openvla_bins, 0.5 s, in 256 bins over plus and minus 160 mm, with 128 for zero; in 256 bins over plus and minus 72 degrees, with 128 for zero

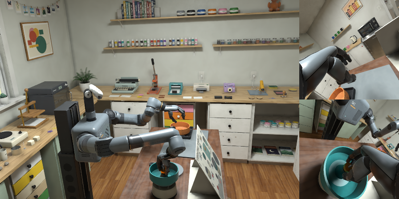R 78 387 1395, 5 95 31, -50 -25 83, 36, tips 17 21 124, 26 73 125, 6 73 125, -13 40 67. L 207 137 1796, 49 82 30, -87 49 9, 44, tips 16 -17 123, 26 -77 125, 6 -77 125, -15 -77 121. Base. Camera 943, -5 -95 -31

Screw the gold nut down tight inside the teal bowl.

128 128 128 128 128 128 30 128 131 127 128 123 128 128 120 128 128 128 128 128 128 128 128 128 128 117 128 128 128 128 128 128 128 128 128 128 128 128 128 128 128
